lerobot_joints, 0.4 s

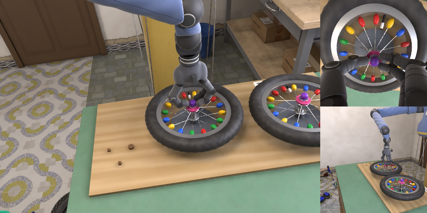R joints 82 31 -111 108 -67 -14 74, 643 -113 117, 0 0 -100, -3 100 0, 22, tips 0 -23 158, 15 22 160, -15 22 161. Torso joints 878. Camera 1359 -313 789, -74 9 -67, 22 97 -11
{"j1.pos": 82.2, "j2.pos": 31.5, "j3.pos": -111.5, "j4.pos": 108.1, "j5.pos": -67.3, "j6.pos": -14.4, "j7.pos": 73.6, "grip.pos": 15, "thumb_x.pos": 0.0, "thumb_y.pos": -22.9, "thumb_z.pos": 158.3, "index_x.pos": 15.2, "index_y.pos": 21.8, "index_z.pos": 159.9, "middle_x.pos": -15.2, "middle_y.pos": 22.1, "middle_z.pos": 160.5, "t1.pos": 877.8}

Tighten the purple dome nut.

{"j1.pos": 84.5, "j2.pos": 30.7, "j3.pos": -114.7, "j4.pos": 108.2, "j5.pos": -64.7, "j6.pos": -13.4, "j7.pos": 30.7, "grip.pos": 15, "thumb_x.pos": 0.0, "thumb_y.pos": -22.5, "thumb_z.pos": 158.4, "index_x.pos": 15.2, "index_y.pos": 22.0, "index_z.pos": 159.8, "middle_x.pos": -15.2, "middle_y.pos": 23.0, "middle_z.pos": 160.5, "t1.pos": 877.8}
